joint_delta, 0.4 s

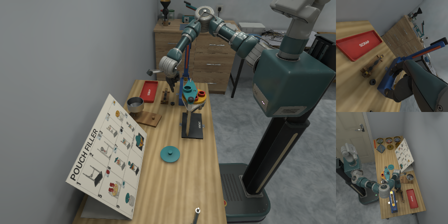R joints 117 45 -135 107 -91 98 -40, 453 -292 142, -22 0 -97, -1 -100 0, 39, tips 15 20 124, 24 73 125, 7 74 125, -10 41 66, -21 39 59. Torso joints 635. Base. Camera 513 619 734, -3 -76 -65, -100 3 0

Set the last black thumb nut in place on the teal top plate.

R360530546477397477516501t500500500i500500500m500500500r500500499l500500499 B500500500
